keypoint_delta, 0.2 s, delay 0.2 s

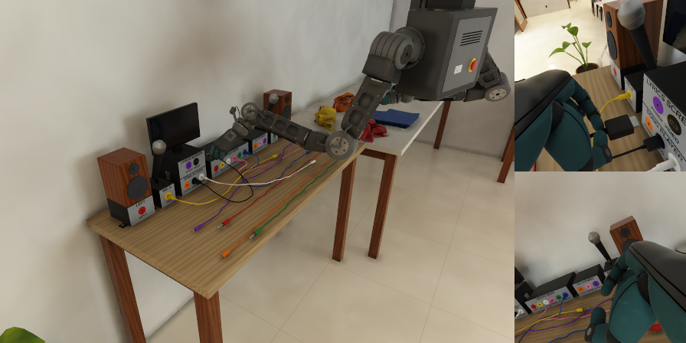R 484 478 1569, -74 44 -50, -61 -15 77, 9, tips 18 30 106, 18 64 108, 7 43 75, -10 40 66. L -165 568 1203, -37 91 19, 56 6 83, 0, tips 18 -37 107, 19 -53 109, 7 -45 63, -10 -43 56. Base. Camera 726, 0 46 89, 100 1 0

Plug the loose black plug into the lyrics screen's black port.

R500500500503501497498500504t500500500i499500500m500500500r500500500 L468530511499500498496499490t500496498i500504498m500500502r500501502
